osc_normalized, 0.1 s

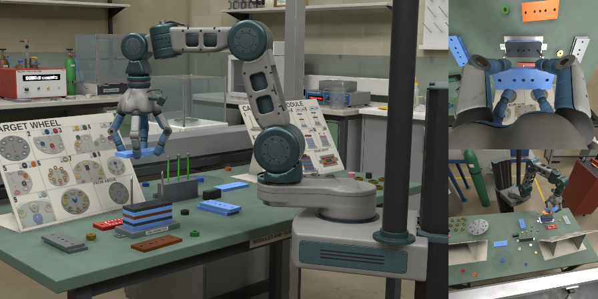R 585 52 1068, -1 0 -100, 97 25 0, 70, tips 0 -44 157, 44 0 157, 0 45 157, -45 0 157. Base. Camera -112 1550 1342, 30 -94 -16, -95 -30 1

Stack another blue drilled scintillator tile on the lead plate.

[-0.045, 0.032, -0.071, 0.000, 0.000, 0.000, 0.32, 0.000, 0.000, 0.000, 0.000, 0.000, 0.000, 0.000, 0.000, 0.000, 0.000, 0.000, 0.000, 0.000, 0.000, 0.000]
